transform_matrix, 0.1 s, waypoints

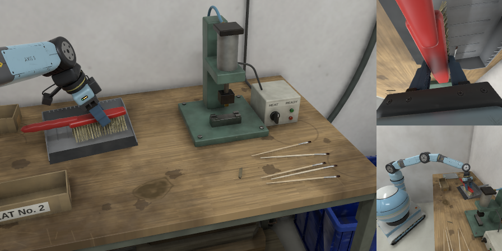R 495 -918 851, -21 -38 -90, 84 -55 4, 40. Camera -240 -218 1424, 46 -72 -53, -85 -53 -2
matrix: 0.510 0.835 -0.205 0.495 0.746 -0.548 -0.379 -0.918 -0.429 0.040 -0.903 0.851; gripper: 0.040

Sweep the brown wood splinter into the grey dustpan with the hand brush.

matrix: 0.484 0.846 -0.225 0.480 0.764 -0.534 -0.362 -0.909 -0.426 0.003 -0.905 0.861; gripper: 0.030
